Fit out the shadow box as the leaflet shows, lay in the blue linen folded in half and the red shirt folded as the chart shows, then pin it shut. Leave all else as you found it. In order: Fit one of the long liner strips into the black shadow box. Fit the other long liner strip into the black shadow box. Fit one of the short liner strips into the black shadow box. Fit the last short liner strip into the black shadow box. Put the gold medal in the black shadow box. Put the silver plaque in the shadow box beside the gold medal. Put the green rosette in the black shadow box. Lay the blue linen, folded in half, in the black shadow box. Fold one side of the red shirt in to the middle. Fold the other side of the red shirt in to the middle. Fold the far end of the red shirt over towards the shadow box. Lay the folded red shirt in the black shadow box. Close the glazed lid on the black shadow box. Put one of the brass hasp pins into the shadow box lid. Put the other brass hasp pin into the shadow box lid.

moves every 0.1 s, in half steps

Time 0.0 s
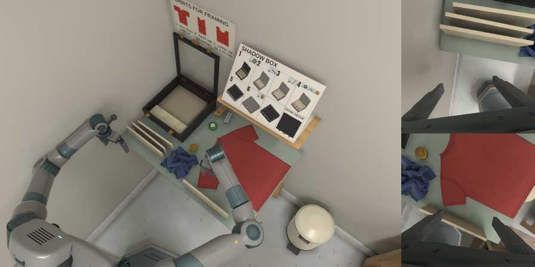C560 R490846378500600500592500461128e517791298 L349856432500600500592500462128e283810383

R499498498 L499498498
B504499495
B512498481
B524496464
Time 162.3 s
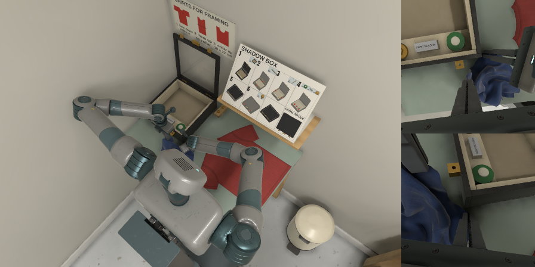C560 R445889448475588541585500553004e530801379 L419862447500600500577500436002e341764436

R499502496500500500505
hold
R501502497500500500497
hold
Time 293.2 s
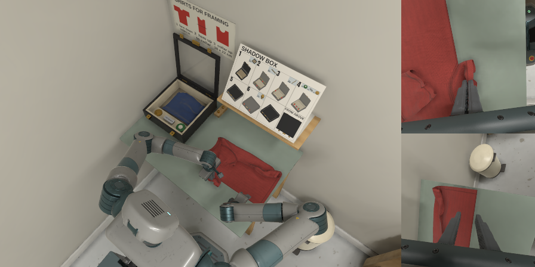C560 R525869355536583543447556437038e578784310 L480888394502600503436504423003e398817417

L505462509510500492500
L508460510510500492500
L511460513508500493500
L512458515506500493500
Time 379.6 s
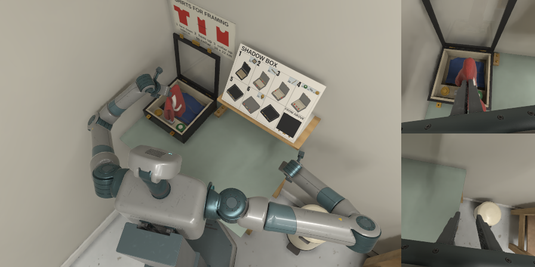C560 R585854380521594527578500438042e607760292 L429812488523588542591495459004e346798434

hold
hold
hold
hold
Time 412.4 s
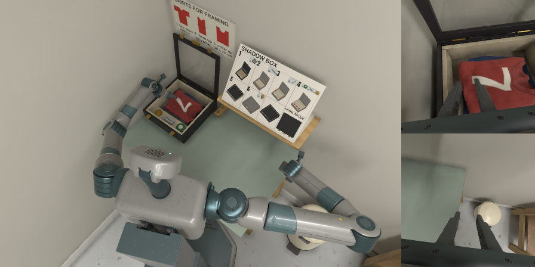C560 R585854380521594527578500438042e607760292 L421872531534588534577495436034e359812432

hold
L499496498
hold
hold
L491498482496500506493
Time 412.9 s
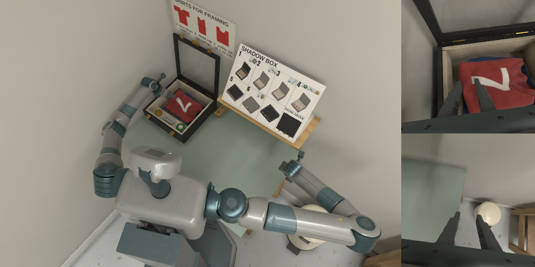C560 R585854380521594527578500438042e607760292 L421871531534588534577495436034e359811432

L485498467492500512486
L479498455489500517500
L480500452489500517496
L479508455489500517500
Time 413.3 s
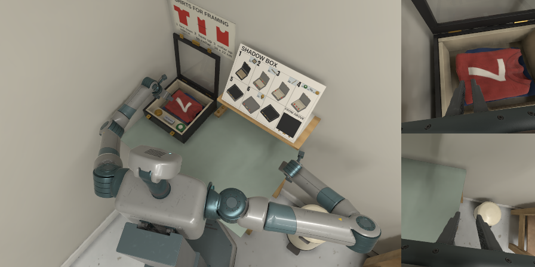C560 R585854380521594527578500438042e607760292 L418872524525592529577499436016e357811432

L482514458489500515500
L482524464489500511500
L483528468492500507500
L488524479
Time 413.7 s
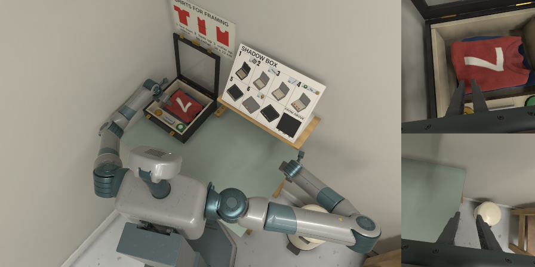C560 R585854380521594527578500438042e607760292 L415876518519595524577500436016e355811431

hold
L496502495498500501500
hold
hold
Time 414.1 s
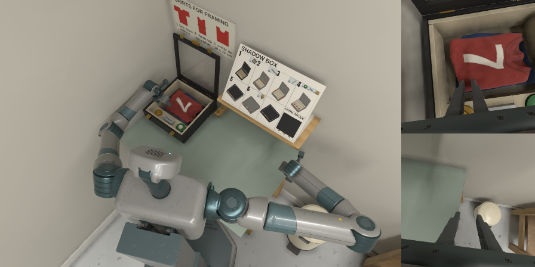C560 R585854380521594527578500438042e607760292 L415877517519596523577500436016e355812430

hold
L497502499
L497506499
L497510499
L499512498
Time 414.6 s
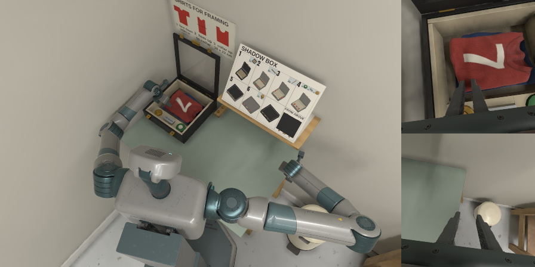C560 R585854380521594527578500438042e607760292 L415878517519596523577500436016e356812430

L499512498
L499510498
L497510499
L497510499
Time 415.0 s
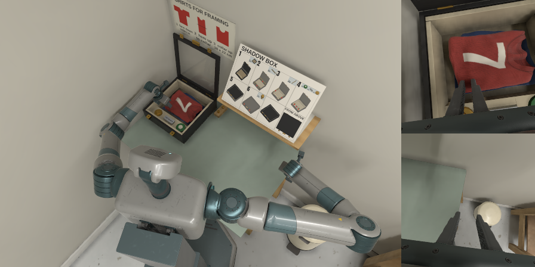C560 R585854380521594527578500438042e607760292 L415880517519596523577500436016e356813430

L499510498
L499510498
L499510498
L497512499
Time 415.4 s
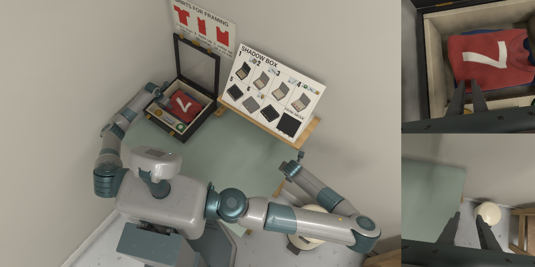C560 R585854380521594527578500438042e607760292 L415882517519596523577500436016e357814430

L497512499
L497512499
hold
hold
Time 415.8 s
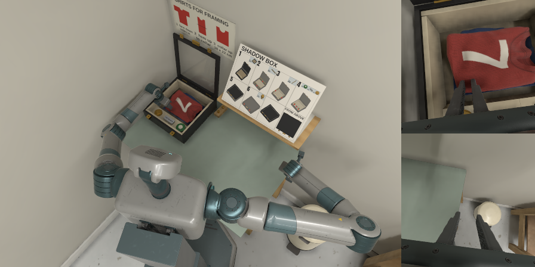C560 R585854380521594527578500438042e607760292 L415884517519596523577500436016e358815429

hold
hold
L499486498
L499472498500502500500
L500460500
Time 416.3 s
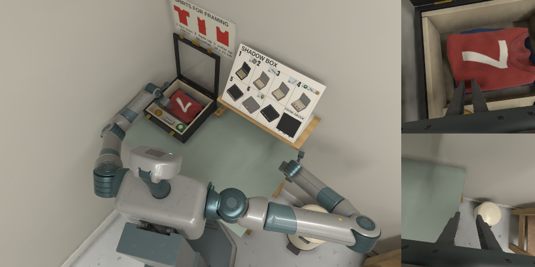C560 R585854380521594527578500438042e607760292 L415883517519596523577500436016e357814430

L501458504501502497500
L509460512505500496500
L515464522509500496500
L523468532515500494500
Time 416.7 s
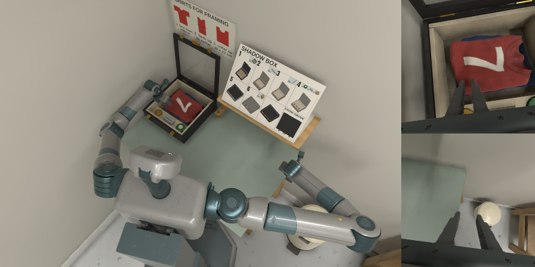C560 R585854380521594527578500438042e607760292 L416876519520595525577501436016e356812431

L528470541517500494500
L530478546519500493500
L532484550521502494500
L533494552521502494500
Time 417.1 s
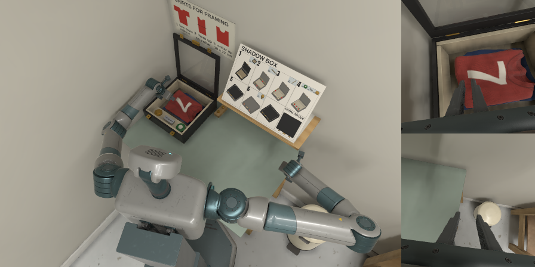C560 R585854380521594527578500438042e607760292 L422872527524591535577505436016e360812432

L533498554523502493500
L533502554521500494500
L530504551522502496500
L522502535516502496500
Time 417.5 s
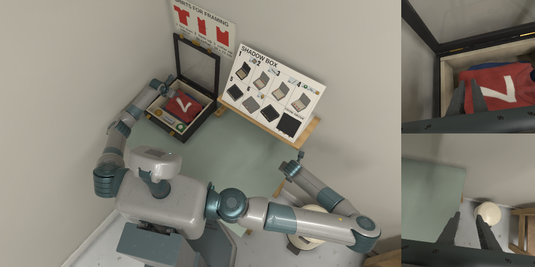C560 R585854380521594527578500438042e607760292 L428873537527585545576510436016e366813433

hold
hold
hold
L497502499
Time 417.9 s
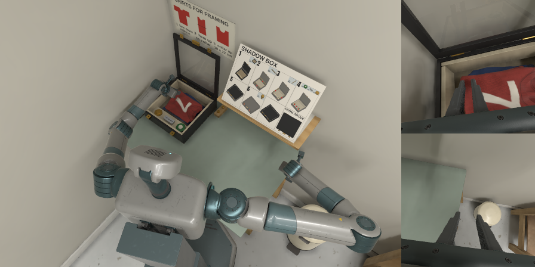C560 R585854380521594527578500438042e607760292 L429873539528583548576512436016e367813433

L498508501
L499514503
L499516503
L497518503500498500500
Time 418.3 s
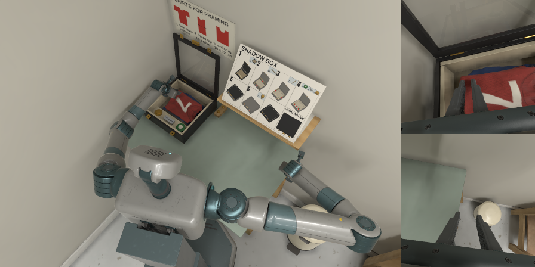C560 R585854380521594527578500438042e607760292 L430875539528583548576512436016e368814433

L496520501
L499520503
L499522503
L499520503
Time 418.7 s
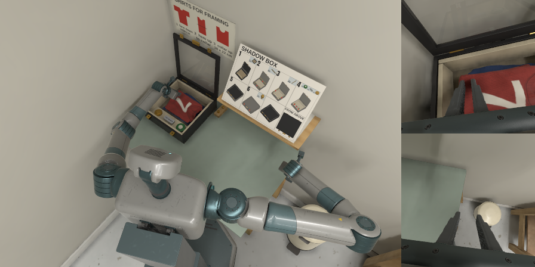C560 R585854380521594527578500438042e607760292 L430879540528583548576512436016e370815433

L496520501
L496516501
L496514501
L498508501
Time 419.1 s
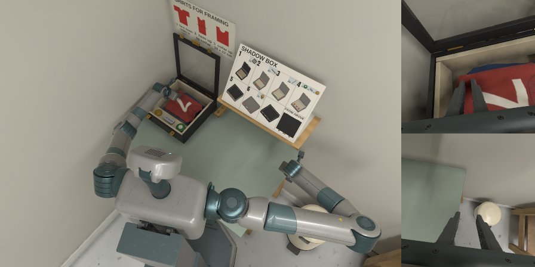C560 R585854380521594527578500438042e607760292 L429883541528583548576512436016e372815433

hold
hold
hold
L499488496
L499476496
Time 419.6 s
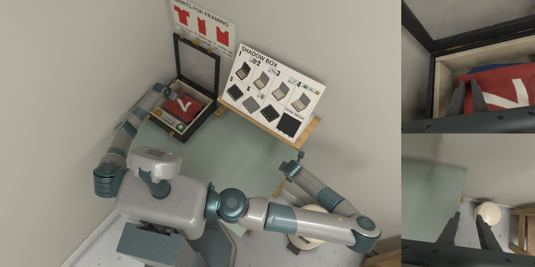C560 R585854380521594527578500438042e607760292 L429883541528583549576512436016e372815433

L499468496
L499464496
L497464497
L497464497e490484508
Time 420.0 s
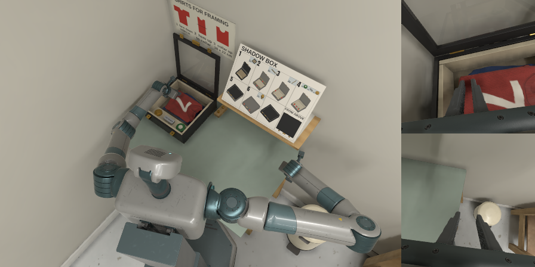C560 R585854380521594527578500438042e607760292 L430877541528583549576512436016e370814433

L499476496
L499486496500500500500
hold
L497498499
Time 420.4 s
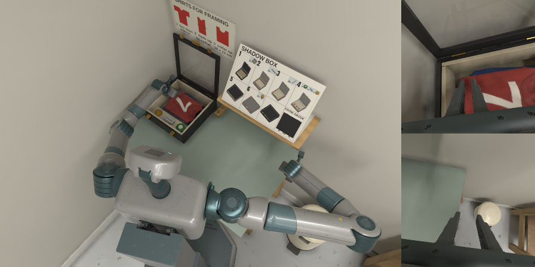C560 R585854380521594527578500438042e607760292 L429874540527583549576512437016e369813434

hold
L500494496500500500504
L507466489500500496500
L514434482501500491503
L519412476501500487500
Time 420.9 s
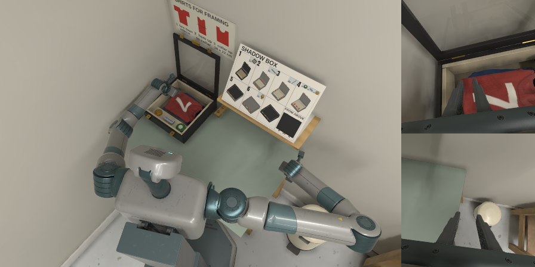C560 R585854380521594527578500438042e607760292 L431870539529582549577511437023e366812433

L520404473501500487503
L520404473501502485500
L520402475501502485504
L522404474501502485500
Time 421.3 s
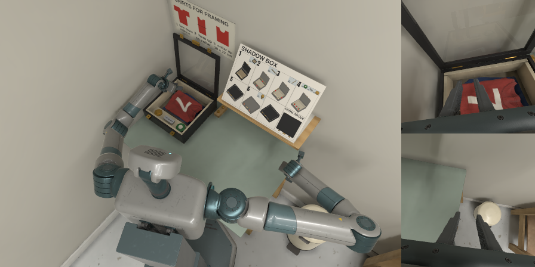C560 R585854380521594527578500438042e607760292 L435853535536579549577504436030e361810433

L520408475501500487500
L514436480501500491500
hold
hold
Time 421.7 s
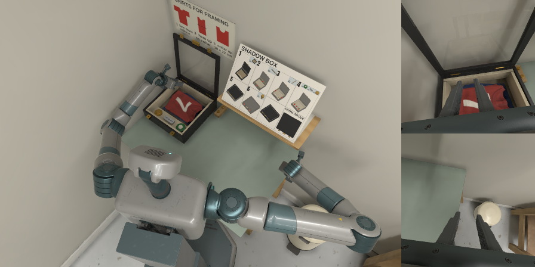C560 R585854380521594527578500438042e607760292 L438841531541577550577500436030e358809433

hold
L497498499
L500492500502500499506
L508460503
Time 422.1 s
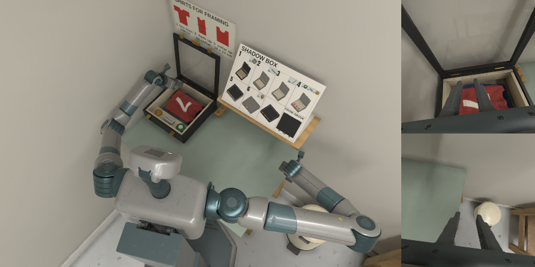C560 R585854380521594527578500438042e607760292 L438841531541577550577500436036e358809433

L518424508503500497505
L526396512505500496500e516454530
L530390510504500494506
L530388510505500496500
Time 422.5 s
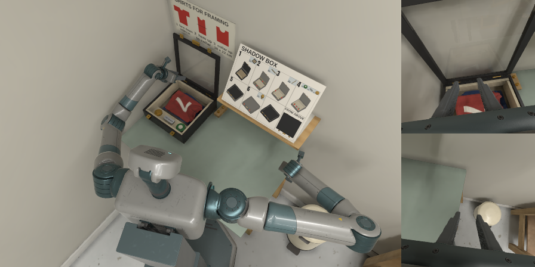C560 R585854380521594527578500438042e607760292 L442826533542575552577500436047e360802437

L528388511505502496506
L528386513505502496500
L527388513505500496506
L528390511505500496500
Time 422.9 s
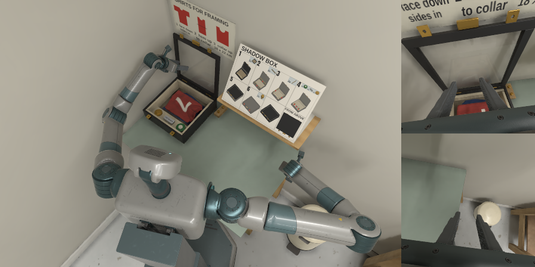C560 R585854380521594527578500438042e607760292 L447807536544572553577500436059e365793443

L528392511507500495505
L528400513507500495500
L527410515504500494505
L530420517505500496500
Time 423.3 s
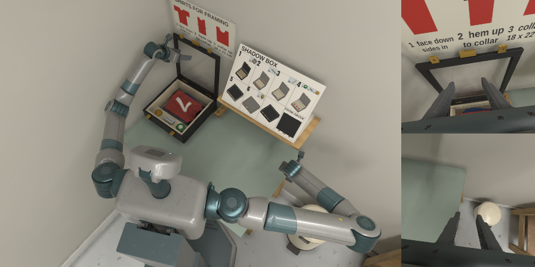C560 R585854380521594527578500438042e607760292 L453789538546569555577500436069e371784447

L528426517505500496505
L530430517505500496500
L525434516505500496500
L519452510
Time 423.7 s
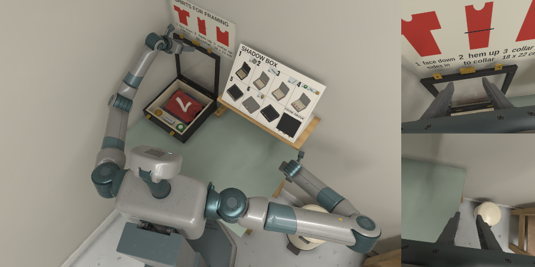C560 R585854380521594527578500438042e607760292 L458777542548567557577500436074e377776449

hold
hold
hold
hold
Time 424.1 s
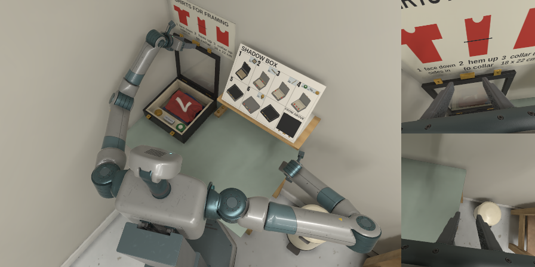C560 R585854380521594527578500438042e607760292 L460774542548566558577500436074e379774450

hold
L505506509500498500497
L514514520
L521522528
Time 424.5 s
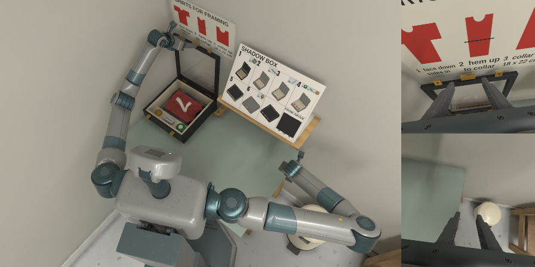C560 R585854380521594527578500438042e607760292 L461776545548566558577500436071e380774450

L522524530502500499495
L522522530
L519520527
L512512519
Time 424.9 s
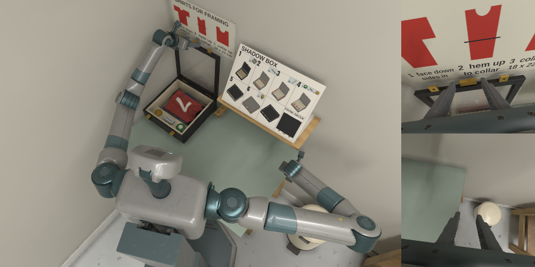C560 R585854380521594527578500438042e607760292 L466780550548566558577500436066e386774450

hold
L498498501500498500500
hold
hold
